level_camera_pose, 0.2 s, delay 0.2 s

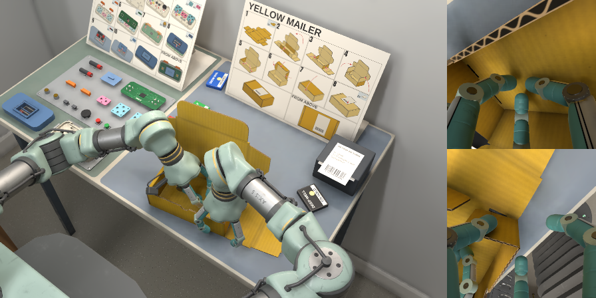R 1 962 541, -2 100 -3, -46 -3 -89, 66, tips 0 -41 147, 36 20 146, -35 20 147. L -55 994 647, 44 88 -19, -80 47 37, 14, tips 0 14 145, 13 -7 147, -14 -8 147. Base. Camera 1015, 0 78 63, 100 0 0
R500740385498600497454497411066t500500500i500500500m500500500 L486749412544588481420547537014t500500500i500500500m500500500 B500500500

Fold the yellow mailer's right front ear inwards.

R499740387498600497454496411051t500507500i494497500m508496500 L486751412543588481419547536032t500526508m500500501
